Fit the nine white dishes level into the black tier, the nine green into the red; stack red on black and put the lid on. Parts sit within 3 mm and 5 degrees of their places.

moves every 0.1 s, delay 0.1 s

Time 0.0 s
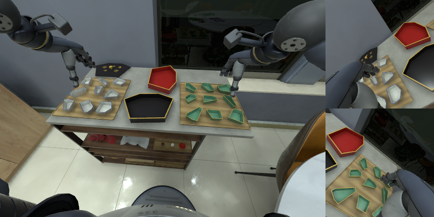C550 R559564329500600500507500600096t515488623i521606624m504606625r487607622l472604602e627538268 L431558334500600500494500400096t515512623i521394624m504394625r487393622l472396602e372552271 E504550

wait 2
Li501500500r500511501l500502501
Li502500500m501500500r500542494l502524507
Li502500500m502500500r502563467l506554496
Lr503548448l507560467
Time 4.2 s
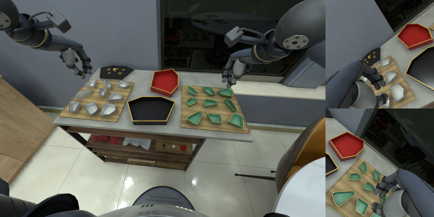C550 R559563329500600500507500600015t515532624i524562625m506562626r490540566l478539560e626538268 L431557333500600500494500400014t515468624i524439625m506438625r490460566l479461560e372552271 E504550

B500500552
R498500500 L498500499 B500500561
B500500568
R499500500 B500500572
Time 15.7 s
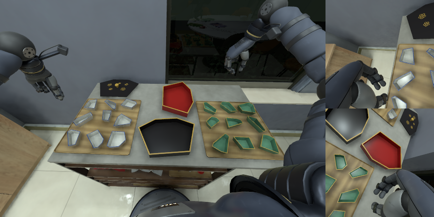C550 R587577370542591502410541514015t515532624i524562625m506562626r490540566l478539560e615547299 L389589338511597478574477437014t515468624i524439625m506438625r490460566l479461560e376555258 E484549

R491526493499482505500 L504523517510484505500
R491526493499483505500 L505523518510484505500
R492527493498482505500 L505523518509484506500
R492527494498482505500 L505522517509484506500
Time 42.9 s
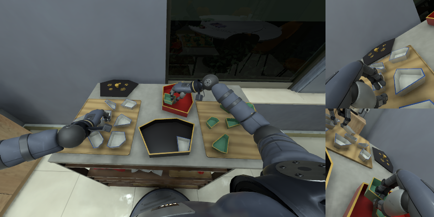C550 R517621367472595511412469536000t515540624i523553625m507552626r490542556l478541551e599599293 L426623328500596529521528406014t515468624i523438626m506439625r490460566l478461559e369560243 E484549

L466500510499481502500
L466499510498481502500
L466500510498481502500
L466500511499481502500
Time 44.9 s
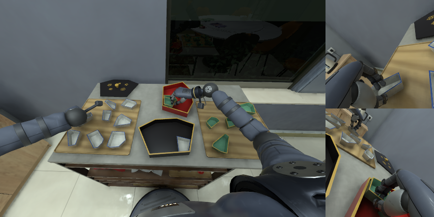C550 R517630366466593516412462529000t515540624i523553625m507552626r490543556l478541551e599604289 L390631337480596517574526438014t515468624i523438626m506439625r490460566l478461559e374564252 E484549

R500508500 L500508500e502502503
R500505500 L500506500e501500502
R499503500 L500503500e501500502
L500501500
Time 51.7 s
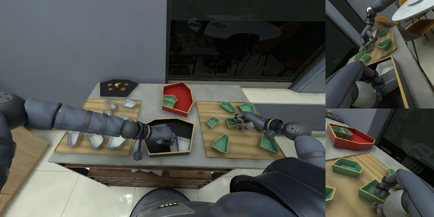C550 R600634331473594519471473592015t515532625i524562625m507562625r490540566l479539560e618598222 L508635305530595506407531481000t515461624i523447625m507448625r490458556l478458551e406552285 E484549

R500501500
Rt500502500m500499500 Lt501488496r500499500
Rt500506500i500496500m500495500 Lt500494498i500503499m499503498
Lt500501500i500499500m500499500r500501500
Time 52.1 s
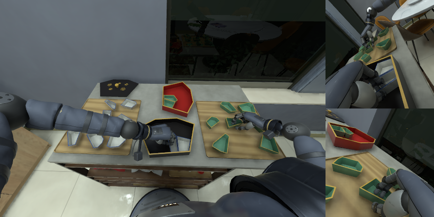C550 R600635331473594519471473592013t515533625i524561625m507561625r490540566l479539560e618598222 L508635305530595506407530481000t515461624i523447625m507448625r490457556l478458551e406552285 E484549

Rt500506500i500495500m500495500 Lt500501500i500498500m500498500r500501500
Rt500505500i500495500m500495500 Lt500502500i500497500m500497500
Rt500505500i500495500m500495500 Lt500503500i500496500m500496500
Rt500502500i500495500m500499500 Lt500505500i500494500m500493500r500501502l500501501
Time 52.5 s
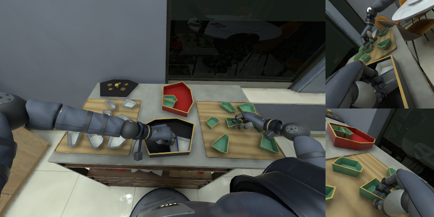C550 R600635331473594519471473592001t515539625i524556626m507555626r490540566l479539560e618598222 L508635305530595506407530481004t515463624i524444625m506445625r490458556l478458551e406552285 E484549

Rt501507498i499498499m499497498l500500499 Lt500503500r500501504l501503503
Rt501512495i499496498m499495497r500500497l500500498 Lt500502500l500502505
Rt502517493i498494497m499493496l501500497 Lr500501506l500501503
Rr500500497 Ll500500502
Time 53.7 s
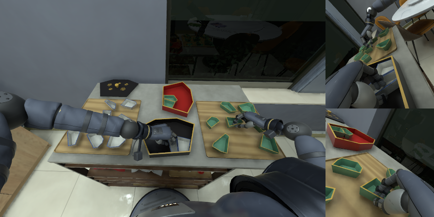C550 R601632331473594519471473592000t515542624i523555625m507554626r491541558l479541552e619597222 L508632305530595506407531481013t515467624i524439625m506438625r490460566l479461559e406550285 E484549

R496472502500498500500m499492496r499501499l500501499 L498478500500498500500
R490476505500495500500 L493480500500494500500
R482483509500491500500 L488483500500490501500
R475490513500487500500r500501499l500500499 L483489501499487502500
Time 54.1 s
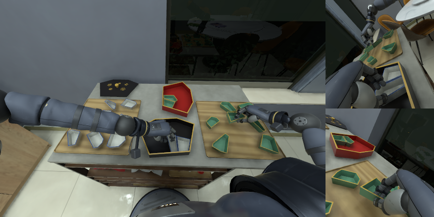C550 R596622333472594517464473589000t515541624i523555625m506554625r490541557l478542551e623593226 L505623305529595509408530473013t515467624i524439625m506438625r490460566l479461559e401545282 E484549

R470497516500484500500 L479496501499484502500e475512484
R467500517500482501500 L478500500499482502500
R465499517500482501500 L478500500499481502500
R466499517500482500500 L477500500499481502500
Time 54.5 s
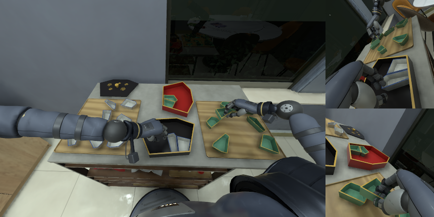C550 R582621340468594509442473577000t515542624i523555625m506554625r490542556l478542551e627590242 L495622306523596514418527449013t515467624i524439625m506438625r490460566l479461559e391552275 E484549

R466500517500482500500 L477500500499481502500
R466500518501483500500 L478500501499482502500
R467499518501483500500 L478500501498482502500e492507490
R468499517500483501500 L478500501498482502500
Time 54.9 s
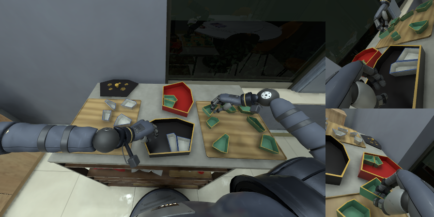C550 R567621347467595500423474558000t515542624i523555625m506554625r490542556l478542551e627585261 L485622306516597517435523428013t515467624i524439625m506438625r490460566l479461559e385558268 E484549

R468500516500483501500 L478500500498482502500
R467500517501483501500 L478500500498482502500
R465499517501483500500 L478500501498482502500
R465499517500483500500 L478500501498482501500e497503495
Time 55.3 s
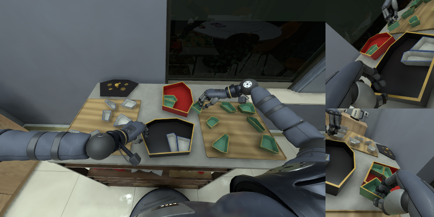C550 R552621354468594491411473536000t515542624i523555625m506554625r490542556l478542551e617590279 L475622306508598518457519412013t515467624i524439625m506438625r490460566l479461559e382561265 E484549

R465499518500482500500 L478500501498481501500e498502497
R465499518501482500500 L478500501498481501500e497502497
R465499517501483500500 L477500501497482501500
R468499515500484500500 L477500501497482501500
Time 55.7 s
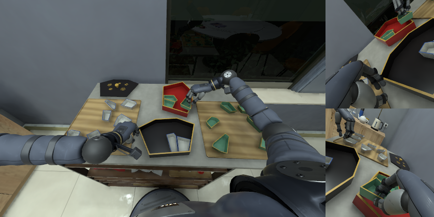C550 R537621361471594483404473511000t515542624i523555625m506554625r490542556l478542551e600594297 L465622307503599516483516403013t515467624i524439625m506438625r490460566l479461559e380562263 E484549

R474499512500487500500 L478500501498481501500
R483499508501492500500 L478500501498481501500
R493500504501496500500 L478500501497482500500e497500497
L478500501497482500500e498498498
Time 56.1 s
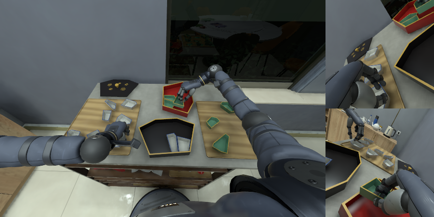C550 R530621365474594479404473497000t515542624i523555625m506554625r490542556l478542551e589593306 L455623307499599512511512401013t515467624i524439625m506438625r490460566l479461559e380563261 E484549

L477499501498482500500e498499497
R500500499500501500500 L482499501498486500500
L492500500499493500500
L499500500
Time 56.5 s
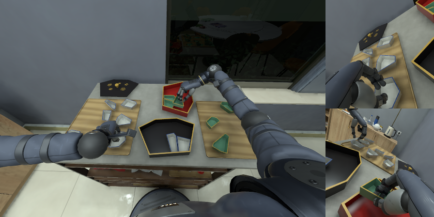C550 R530621365474594479404473498000t515542624i523555625m506554625r490542556l478542551e589593305 L447622307497600509531509405013t515467624i524439625m506438625r490460566l479461559e379563260 E484549

R501499500
hold
Rt501514495r500501500
L498500500500499500500
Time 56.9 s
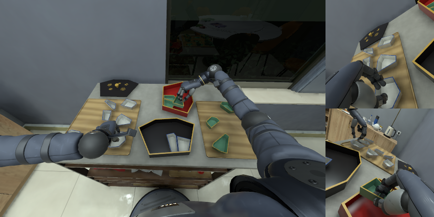C550 R530621365474594480404473498000t515541624i523555625m506554625r490542556l478542551e589593305 L448622307497600509531509405013t515467624i524439625m506438625r490460566l479461559e379563260 E484549

L490500501499492500500
L481500501498485499500
L477500501498482499500
L476500501498481499500
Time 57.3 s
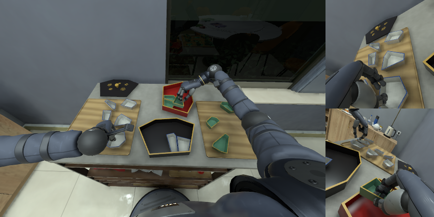C550 R530621365474594480404473498000t514541624i523555625m506554625r490543556l478542551e589593305 L441622308497600506548507413013t515467624i524439625m506438625r490460566l479461559e378564258 E484549

L477500501498481499500e498499497
L477500501498481499500e498498497
L477499502498481499500e497499496
L477500501498482499500e496499495
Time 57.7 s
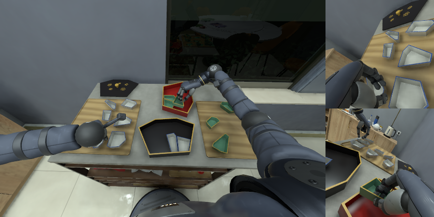C550 R530621365474594480404473498000t514541624i523555625m506554625r490543556l478542551e589593305 L430622308498600502571503430013t515467624i524439625m506438625r490460566l479461559e376564257 E484549

L476500501498482499500
L476499501499481498500
L477500501499481498500
L477500501499482498500
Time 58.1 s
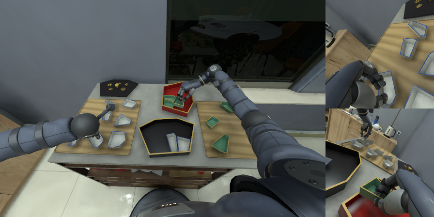C550 R530621365474594480404473498000t514541624i523555625m506554625r490543556l478542551e589593305 L420622308500600500588500453013t515467624i524439625m506438625r490460566l479461559e375564254 E484549

L477500501499482498500
L476500501499481498500
L476500501499481498500
L476500501499482498500
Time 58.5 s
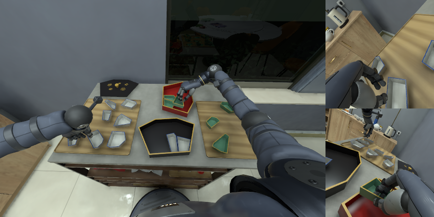C550 R530621365474594480404473498000t514541624i523555625m506554625r490543556l478542551e589593305 L410622309504600499598496480013t515467624i524439625m506438625r490460566l479461559e373565251 E484549

L477499501500482498500e497498495
L477500500500482498500e497497495
L477500500500482498500e497498495
L476499501500481498500
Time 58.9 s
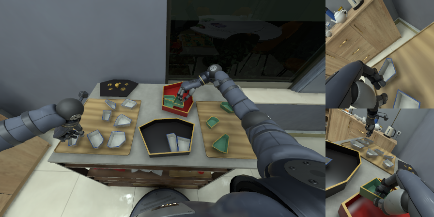C550 R530621365474594480404473498000t514541624i523555625m506554625r490543556l478542551e589593305 L400622309508600500599492507013t515467624i524439625m506438625r490460566l479461559e372564248 E484549

L476499501501481498500
L477500500501482498500
L477500500501482498500
L477501500501482498500
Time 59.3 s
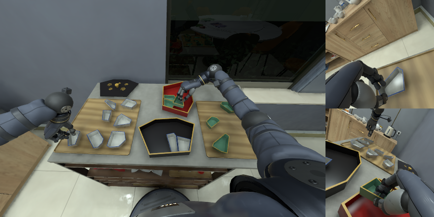C550 R530621365474594480404473498000t514541624i523555625m506554625r490543556l478542551e590593306 L389622309510599504593489535013t515467624i524439625m506438625r490460566l479461559e371564246 E484549

L480504500501485498500
L485506500500488498500
L492504500500493499500
Rt500514494i499493497
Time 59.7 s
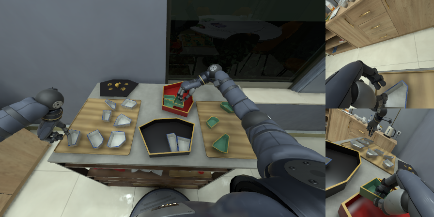C550 R530621365474594480404473498000t514541624i523555625m506554625r490543556l478542551e590593305 L383624309512599507585486551013t515467624i524439625m506438625r490460566l479461559e371565245 E484549

hold
hold
hold
Re492507500
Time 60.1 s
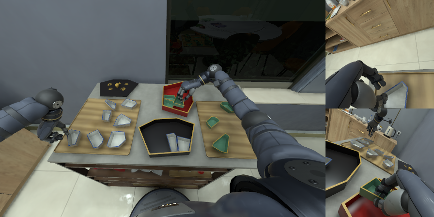C550 R530621365474594480404473498000t514541624i523554625m506554625r490543556l478542551e589593305 L383624309512599507585486551013t515467624i524439625m506438625r490460566l479461559e371565245 E484549

Re486512499
Re485512499
Re486511499
hold
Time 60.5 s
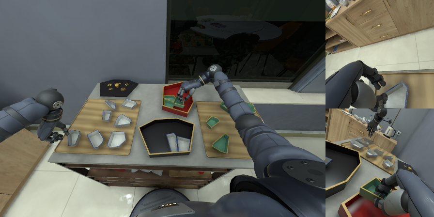C550 R530621365474594480404473498000t514541624i523554625m506554625r490543556l478542551e583598305 L383624309512599507585486551013t515467624i524439625m506438625r490460566l479461559e371565245 E484549

hold
hold
R502505500501501501500 L499503501
R503512500502501501500 L499508501
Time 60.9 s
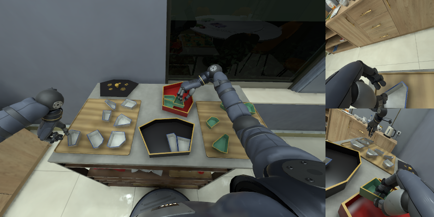C550 R530622365473594480404472498000t514541624i523554625m506554625r490543556l478542551e583599304 L383625310512599507585486551013t515467624i524439625m506438625r490460566l479461559e371565245 E484549

R502517500 L499512500
R500518500 L500513500
R499517499500501500500 L500513500
R499514499 L500513500
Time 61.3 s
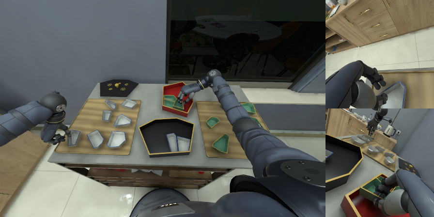C550 R530629365473594481404472499000t514541624i523554625m506554625r490543556l478542551e583601302 L382630310512599507585486551013t515467624i524439625m506438625r490460566l479461559e371568245 E484549

R499510500 L500511499
R499508500 L500508500
R500505500 L500506500
R500503500 L500504500
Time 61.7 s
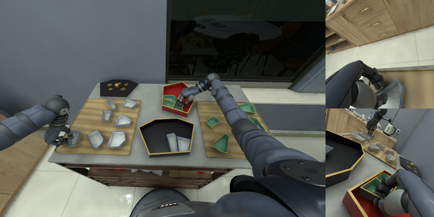C550 R530633365473594482404472499000t514541624i523554625m506554625r490543556l478542551e582602302 L382634310512599507585486551013t515467624i524439625m506438625r490460566l479461559e372569245 E484549

hold
hold
R500500499t501511496i499495498m499494497 Lt500497500i500504500m500504500
Rt500504499i500498499m500498499 Lt500496500i500505500m500505500
R500500500t500499500i500501500m500501500 Li500505500m500505500
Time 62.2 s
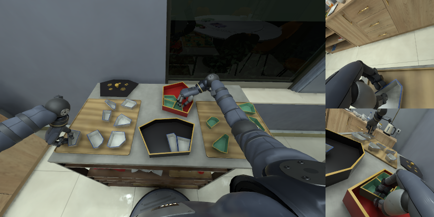C550 R530634365473594482404472499000t514541624i523554625m506554625r490543556l478542551e582603302 L382635310512599507585486551010t515466624i524441625m506441625r490460566l479461559e372569246 E484549

Rt500498500i500502500m500502500 Lt500497500i500505500m500505500
Rt500497500i500503500m500503500 Lt500497500i500505500m500505500
Rt500496500i500504500m500504500 Lt500497500i500505500m500505500
Rt500494500i500504500m500505500r500498503l501499504 Lt500499500i500501500m500501500
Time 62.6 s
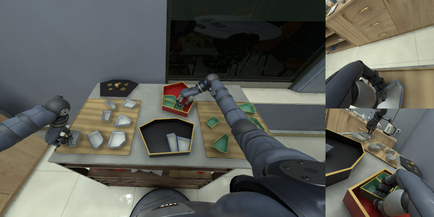C550 R530634365473594482404472499005t514538624i524557625m506557625r490543556l478542551e582602302 L382635310512599507585486551001t515463624i524447626m507446626r490460566l479461559e372569246 E484549

Rt501496500r500497504l500499503 Lt501494498i499503498m499502498r500500499
Rt501497500r500498506l501498505 Lt501488496i498505498m499504497r500500497l500500498
Rl500499503 Lt501486494i498506497m499506496l501500497
Rl500500503 Lt501487495m500506497r500500497
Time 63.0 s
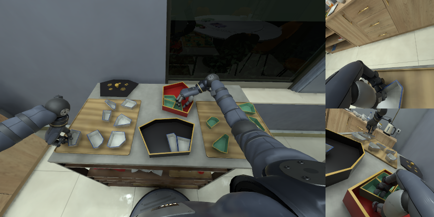C550 R530634365473594482404472499013t515533624i524561625m506561625r490540562l478540555e582603302 L382635310512599507585486551000t515461624i523447626m506447625r490460564l479461558e372569245 E484549

Rr500500502l500500503 Li499507497m500507497r500500497l501499497
Rr500500502l500500502 Lr500500497
Rr500500502 Lr500500497l500500498
Rr500500502l501500501 Lr500500497l500500498
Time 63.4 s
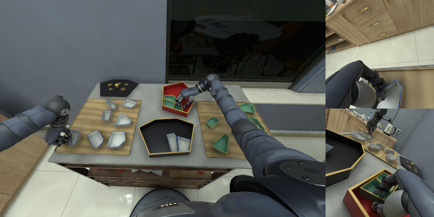C550 R530634365473594482404472499014t515532624i524561625m506561625r490540564l478540558e582602302 L382635310512599507585486551000t515461624i524448625m507447625r491460561l479460554e372569246 E484549

R500498500 L500498500
R500491500 L500490500e498493499
R501484500 L501480500r499499498l500499499e497489499
R502479497500499500500 L502474499500502500500
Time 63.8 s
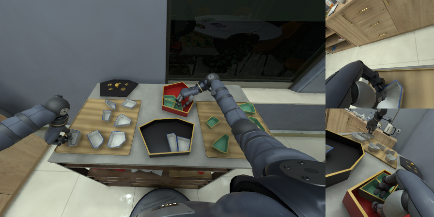C550 R530631365473594482404472499014t515532624i524561625m506561625r490540566l479540559e583602302 L382632310512599507585486551000t515461624i524448625m507447625r491460558l479460553e371567245 E484549

R503478493501497499500 L504473500500503500500
R508483484502493497500 L509481501500507500500r500498499l500499499
R512490474502490495500 L515492502500512500500
R516496466503487493500 L520497503500516500500
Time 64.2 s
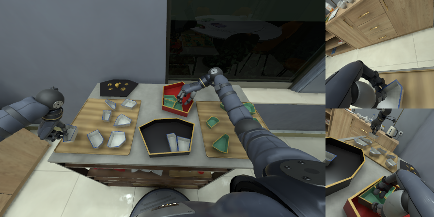C550 R533623360477596482403475491014t515532624i524561625m506561625r490540566l479540559e588601300 L386622310512599506589486544000t515461624i524448625m507447625r490458556l478459551e371564245 E484549

R519498461504485492500e530495484 L523499503500518500500
R520499458505484492500e538486482 L523500503500518500500
R521500457505484492500e538483481 L524500502500519500500
R520500457505483493500e533486480 L524500503500519500500
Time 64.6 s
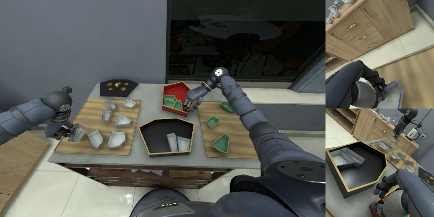C550 R541622343493599486406489469014t515532624i524561625m506561625r490540566l479540559e602597293 L395622311513599502597486519000t515461624i524448625m507447625r490458556l478458551e372564247 E484549

R520500457505483494500e529489478 L524500503500519500500
R520500457506484494500 L523500503500519500500
R521500457507484494500 L524500503500519499500
R521500457507484494500 L524499503500519499500
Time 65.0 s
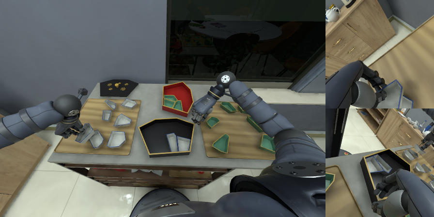C550 R551622325505600496416502446014t515532624i524561625m506561625r490540566l479540559e616590282 L406622312513599498599487490000t515461624i524448625m507447625r490458556l478458551e373564250 E484549

R521500457507484495500 L524499502500518500500e503497507
R520500460507485496500e526473472 L522500502500517500500e503496507
R519501462506486496500e523470473 L521500503501516500500
R517503466506488497500e519469474 L521500503500517500500
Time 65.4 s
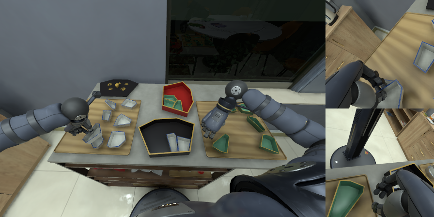C550 R560622307512599509431515429014t515532624i524561625m506561625r490540566l479540559e627578270 L416622314513599495592486463000t515461624i524448625m507447625r490458556l478458551e374563253 E484549

R514505471505489498500 L522500503500518500500
R509505480503492499500 L524500503500518499500
R504503492e502499492 L524500503500519499500
L524500503500519500500
